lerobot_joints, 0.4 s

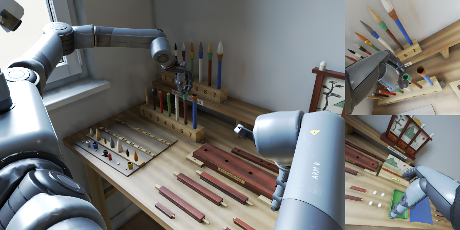R joints 40 93 -31 112 -103 63 -144, 539 -279 262, 0 0 -100, 100 0 0, 96, tips 17 -13 122, 29 106 123, 6 107 125, -18 107 121. L joints 84 81 -89 80 -105 52 -126, 670 380 219, 5 -2 -100, -89 -45 -3, 25, tips 16 -26 123, 25 -68 125, 6 -68 124, -13 -41 62. Torso joints 649. Base. Camera 113 -542 711, 41 77 -49, 87 -49 -5
{"right_j1.pos": 39.9, "right_j2.pos": 92.6, "right_j3.pos": -31.1, "right_j4.pos": 112.0, "right_j5.pos": -102.9, "right_j6.pos": 63.2, "right_j7.pos": -143.8, "right_grip.pos": 100, "right_thumb_x.pos": 16.8, "right_thumb_y.pos": -12.7, "right_thumb_z.pos": 121.9, "right_index_x.pos": 29.1, "right_index_y.pos": 106.0, "right_index_z.pos": 123.5, "right_middle_x.pos": 5.6, "right_middle_y.pos": 107.0, "right_middle_z.pos": 124.6, "right_ring_x.pos": -18.0, "right_ring_y.pos": 106.8, "right_ring_z.pos": 121.1, "left_j1.pos": 83.7, "left_j2.pos": 80.9, "left_j3.pos": -88.7, "left_j4.pos": 80.0, "left_j5.pos": -104.5, "left_j6.pos": 52.2, "left_j7.pos": -125.7, "left_grip.pos": 26, "left_thumb_x.pos": 16.5, "left_thumb_y.pos": -26.4, "left_thumb_z.pos": 123.0, "left_index_x.pos": 25.4, "left_index_y.pos": -67.7, "left_index_z.pos": 124.7, "left_middle_x.pos": 5.6, "left_middle_y.pos": -67.8, "left_middle_z.pos": 124.3, "left_ring_x.pos": -13.2, "left_ring_y.pos": -40.5, "left_ring_z.pos": 62.2, "t1.pos": 649.1, "forward.pos": 0.0, "left.pos": 0.0, "turn_left.pos": 0.0}

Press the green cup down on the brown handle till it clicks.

{"right_j1.pos": 39.9, "right_j2.pos": 92.6, "right_j3.pos": -31.1, "right_j4.pos": 111.9, "right_j5.pos": -102.9, "right_j6.pos": 63.2, "right_j7.pos": -143.8, "right_grip.pos": 100, "right_thumb_x.pos": 16.8, "right_thumb_y.pos": -12.7, "right_thumb_z.pos": 121.9, "right_index_x.pos": 29.1, "right_index_y.pos": 105.9, "right_index_z.pos": 123.5, "right_middle_x.pos": 5.6, "right_middle_y.pos": 107.0, "right_middle_z.pos": 124.6, "right_ring_x.pos": -18.0, "right_ring_y.pos": 106.8, "right_ring_z.pos": 121.1, "left_j1.pos": 84.4, "left_j2.pos": 81.2, "left_j3.pos": -88.2, "left_j4.pos": 79.8, "left_j5.pos": -103.9, "left_j6.pos": 53.3, "left_j7.pos": -126.5, "left_grip.pos": 11, "left_thumb_x.pos": 16.5, "left_thumb_y.pos": -33.8, "left_thumb_z.pos": 123.5, "left_index_x.pos": 25.1, "left_index_y.pos": -59.6, "left_index_z.pos": 124.5, "left_middle_x.pos": 5.6, "left_middle_y.pos": -58.0, "left_middle_z.pos": 124.3, "left_ring_x.pos": -13.3, "left_ring_y.pos": -39.8, "left_ring_z.pos": 67.1, "t1.pos": 649.1, "forward.pos": 0.0, "left.pos": 0.0, "turn_left.pos": 0.0}
